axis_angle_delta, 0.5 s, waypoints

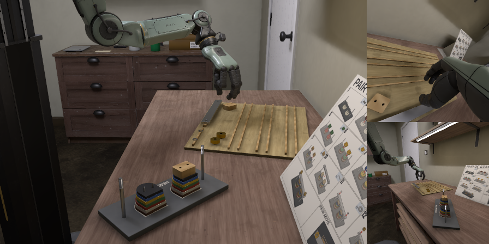R 537 273 107, 0 -1 -100, 77 -64 1, 43, tips 20 25 149, 31 87 150, 9 87 150, -13 48 80. Base. Camera 737 -925 452, -27 90 -35, 96 28 -2

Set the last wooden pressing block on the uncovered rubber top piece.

position: 0.2 11.3 -4.0; rotation: 0.22 0.05 -0.97 1.2; thumb: 0.0 0.0 0.0; index: 0.0 0.0 0.0; middle: 0.0 0.0 0.0; ring: 0.0 0.0 0.0
base: 0.0 0.0 0.0
